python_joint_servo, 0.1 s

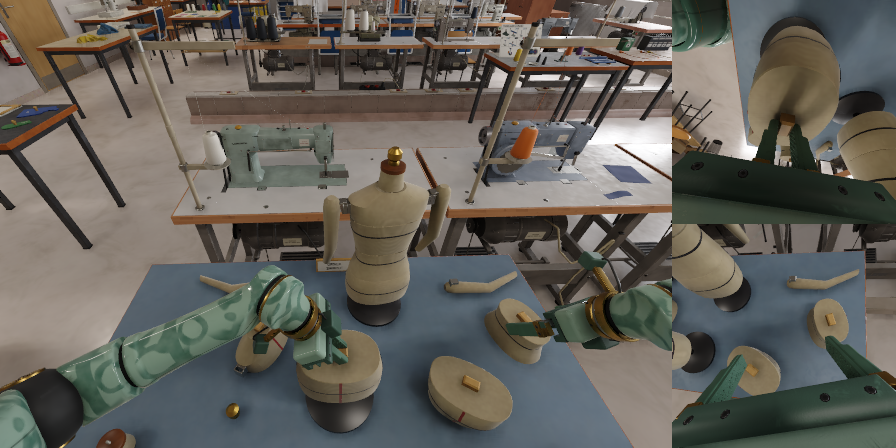R joints -7 73 -10 116 -137 59 0, 410 -396 262, 48 15 -87, 29 -96 -1, 110. L joints 43 22 -66 100 -147 84 130, 383 -19 213, 0 -48 -88, 100 1 0, 18. Torso joints 443. Base. Head -2 41. Camera 119 -3 768, 75 -2 -66, -3 -100 0
right.servo_j([-0.128, 1.279, -0.175, 2.033, -2.395, 1.026, -0.006])
right.gripper.move(0.110)
left.servo_j([0.752, 0.384, -1.153, 1.738, -2.557, 1.464, 2.262])
left.gripper.move(0.018)
torso.move(0.443)
base.move(0.000, 0.000, 0.000)
head.move(-0.030, 0.720)

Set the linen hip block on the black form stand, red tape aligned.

right.servo_j([-0.129, 1.280, -0.175, 2.034, -2.395, 1.025, -0.006])
left.servo_j([0.737, 0.382, -1.158, 1.725, -2.562, 1.442, 2.250])
left.gripper.move(0.000)
